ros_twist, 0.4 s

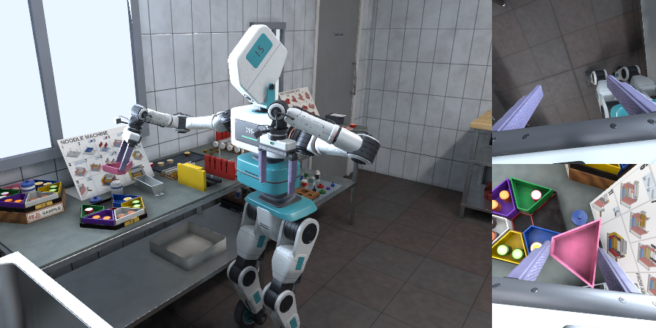R 521 -474 1020, 40 -10 -91, -23 -97 0, 90. L 300 319 1106, 0 0 -100, 0 -100 0, 128. Base. Camera 1223 1250 1626, -61 -72 -32, -76 65 0

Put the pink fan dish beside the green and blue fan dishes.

right_twist: {linear: {x: 0.193, y: 0.108, z: -0.097}, angular: {x: 0.00, y: 0.00, z: 0.66}}
right_gripper: {position: 0.088}
left_twist: {linear: {x: 0.000, y: 0.000, z: 0.000}, angular: {x: 0.00, y: 0.00, z: 0.00}}
left_gripper: {position: 0.128}
cmd_vel: {linear: {x: 0.000, y: 0.000}, angular: {z: 0.000}}
